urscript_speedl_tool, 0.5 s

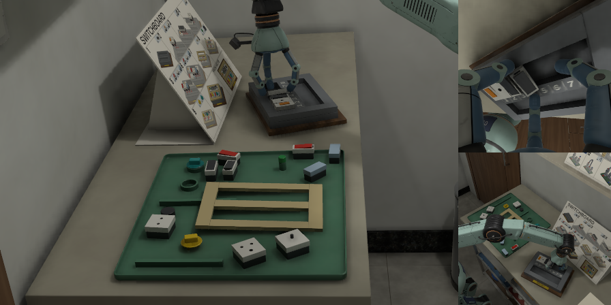R 47 707 1759, 3 98 -20, 75 11 65, 62, tips 0 -39 147, 34 19 147, -34 20 147. Base. Camera 770, -4 45 89, 100 9 0

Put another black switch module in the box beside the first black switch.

speedl(in_tool([0.001, 0.000, 0.001, 0.00, 0.00, 0.00]), a=5)
rq_move(199)
set_thumb([0.000, 0.016, -0.006])
set_index([-0.020, -0.010, -0.008])
set_middle([0.021, -0.014, -0.008])
set_base([0.000, 0.000, 0.000])
